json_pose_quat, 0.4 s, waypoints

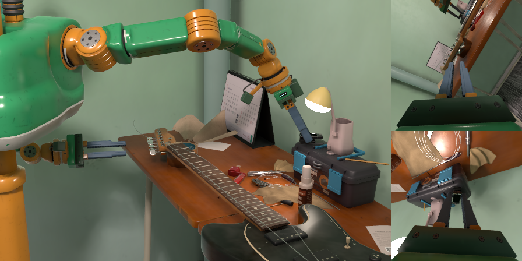R 342 -585 111, 15 -47 -87, 96 27 1, 21. L 296 -116 37, 46 -89 -1, -51 -26 -82, 14. Camera -1042 -788 585, 90 31 -32, 33 -94 -1
{"right": {"position": [0.342, -0.585, 0.111], "rotation": [0.208, 0.584, 0.770, -0.148], "gripper": 0.021}, "left": {"position": [0.296, -0.116, 0.037], "rotation": [0.045, 0.367, -0.606, 0.704], "gripper": 0.014}}

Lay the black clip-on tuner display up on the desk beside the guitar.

{"right": {"position": [0.339, -0.559, 0.137], "rotation": [0.213, 0.573, 0.778, -0.148], "gripper": 0.015}}
